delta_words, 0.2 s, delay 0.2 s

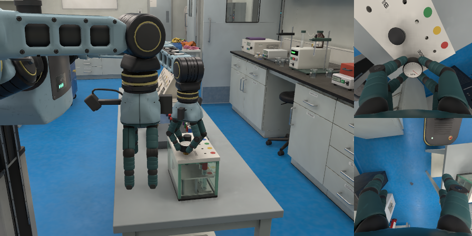R -61 262 532, 0 100 0, -6 0 100, 112, tips 19 -66 131, 19 66 131, -19 66 131, -19 -66 131. L 28 378 879, -1 100 0, 89 1 -45, 20, tips 19 18 130, 19 -18 130, -19 -17 130, -19 16 130. Base. Camera 540, 0 32 95, 100 0 0

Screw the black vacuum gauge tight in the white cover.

R right 0 tipaway 0 L right 0 cw 26 close 15t500494498i500510497m500510497r500490497
